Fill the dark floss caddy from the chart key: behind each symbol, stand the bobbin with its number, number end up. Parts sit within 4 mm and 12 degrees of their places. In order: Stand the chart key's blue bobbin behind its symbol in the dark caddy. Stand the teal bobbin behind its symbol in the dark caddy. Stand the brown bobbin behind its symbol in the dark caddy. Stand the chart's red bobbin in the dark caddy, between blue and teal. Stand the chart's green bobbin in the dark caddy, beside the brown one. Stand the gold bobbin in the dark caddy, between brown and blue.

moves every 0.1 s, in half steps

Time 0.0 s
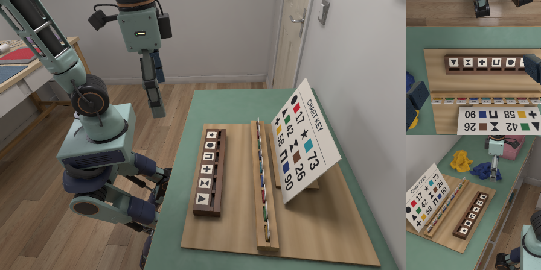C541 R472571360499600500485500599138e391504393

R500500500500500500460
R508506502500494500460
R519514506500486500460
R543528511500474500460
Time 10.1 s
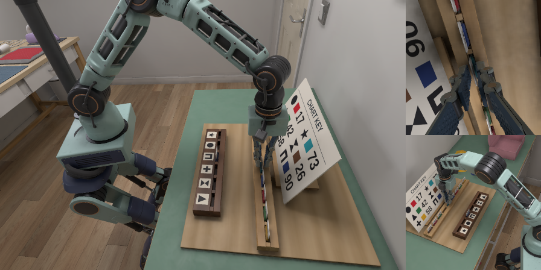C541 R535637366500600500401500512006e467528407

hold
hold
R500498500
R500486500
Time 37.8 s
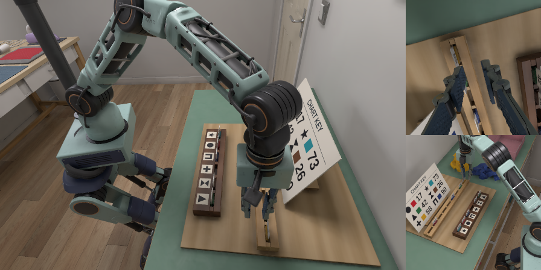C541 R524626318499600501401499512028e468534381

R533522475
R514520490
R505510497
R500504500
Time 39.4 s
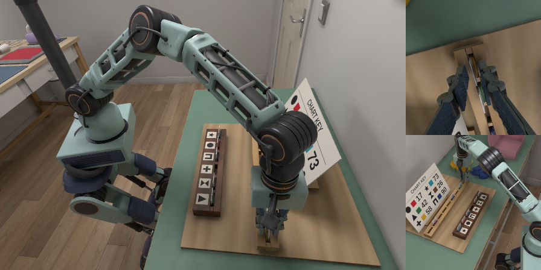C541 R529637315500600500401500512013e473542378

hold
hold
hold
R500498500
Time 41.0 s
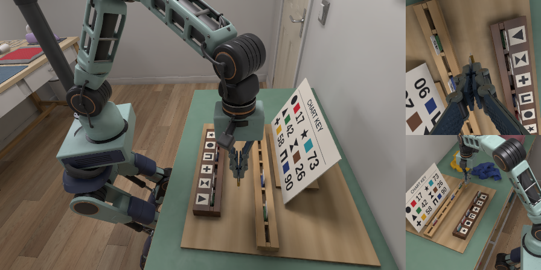C541 R513615343501600499401501512000e453517398

R451500590
R451502585
R455510578502500501500
R462524568
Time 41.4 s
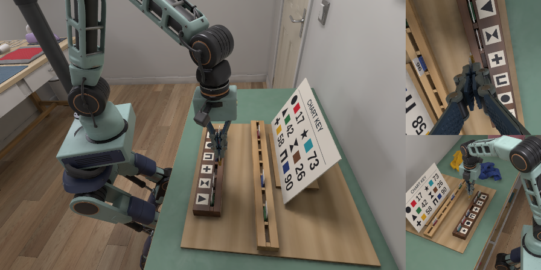C541 R502617361501600499401501512000e437509405

R476542545e489496515
R489552522
R498546508
R497532501
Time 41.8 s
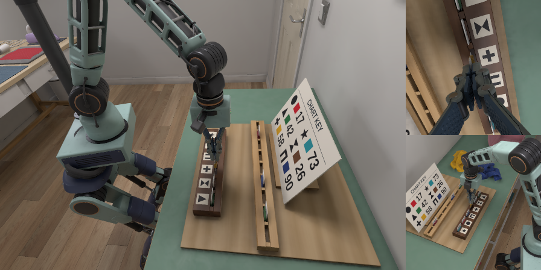C541 R500626366500600500401500512000e438509407

R500516500
hold
hold
hold
R498508499
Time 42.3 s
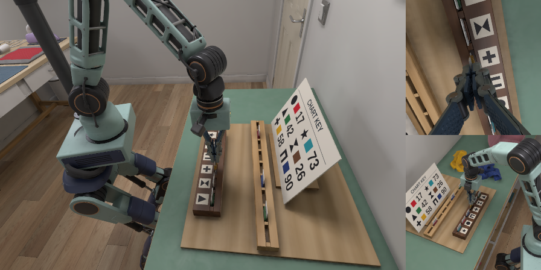C541 R500628366500600500401500512000e439509407

R498516499
R498524499
R498530499
R500526500
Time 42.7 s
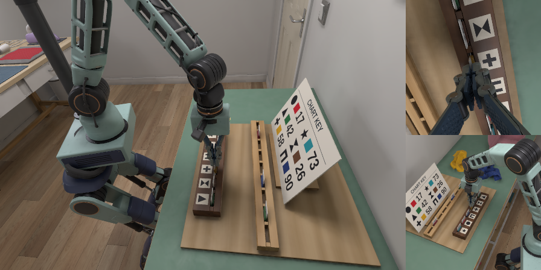C541 R499633365500600500401500512000e442511407

R500518500
R500510500
hold
hold
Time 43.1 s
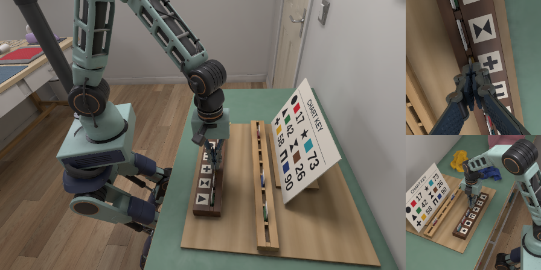C541 R499635365500600500401500512000e443511407

hold
R499500502500500500540
R500496500500500500540
R500490500500500500540
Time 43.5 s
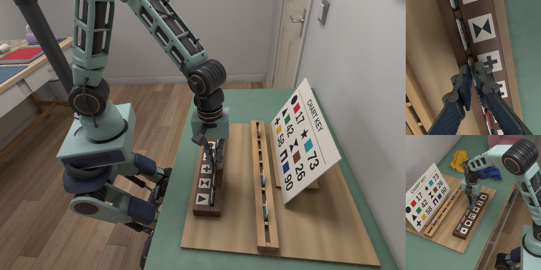C541 R499635366500600500401500512015e443511407

R500480500500500500540
R500458500500500500540
R497438501500500500538
R485424502
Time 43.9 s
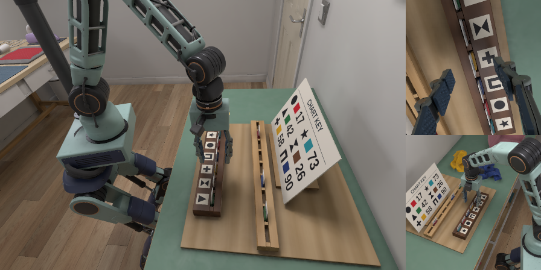C541 R499626366500600500401500512071e437508407

R472422504
R458428506
R450444507
R456464505
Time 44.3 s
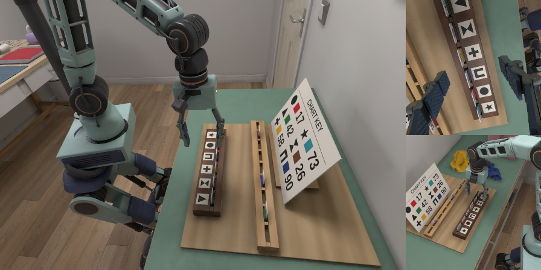C541 R490610367501600499401501512081e419503404

R474480502
R489492503501500503500
hold
hold
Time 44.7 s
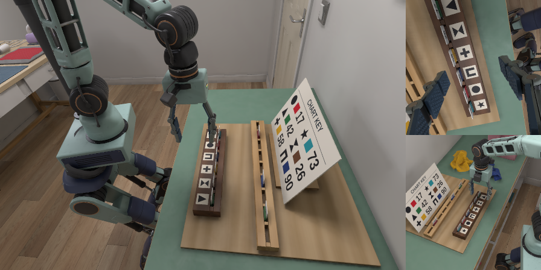C541 R487608367500600500401500512081e414503403

hold
hold
hold
hold
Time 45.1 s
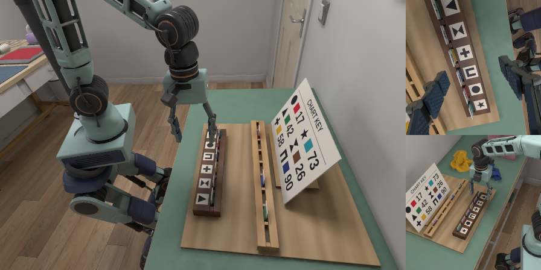C541 R487608367500600500401500512081e414503403

hold
hold
hold
hold
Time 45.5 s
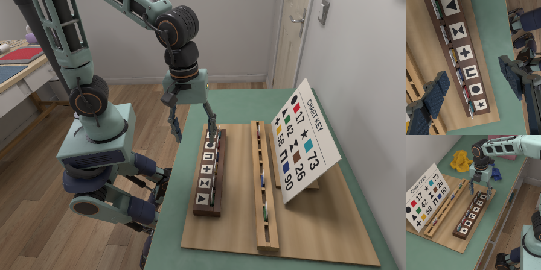C541 R487608367500600500401500512081e414503403

hold
hold
hold
hold
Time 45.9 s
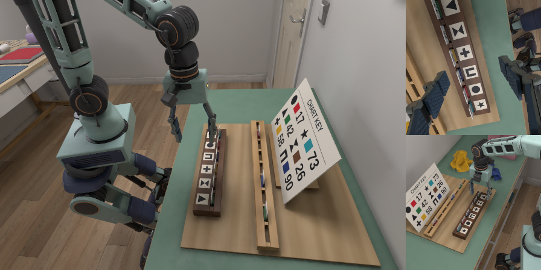C541 R487608367500600500401500512081e414503403

hold
hold
hold
hold
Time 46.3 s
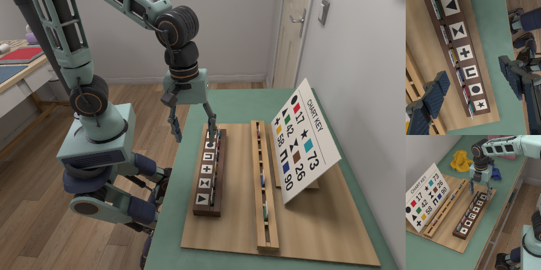C541 R487608367500600500401500512081e414503403

hold
hold
hold
hold
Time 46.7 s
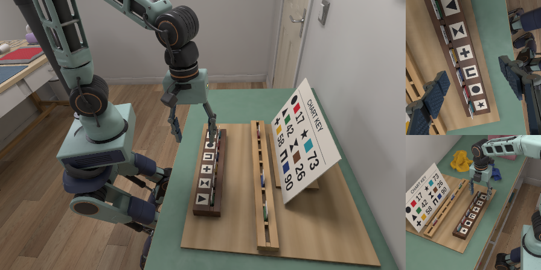C541 R487608367500600500401500512081e414503403

hold
hold
hold
hold
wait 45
done
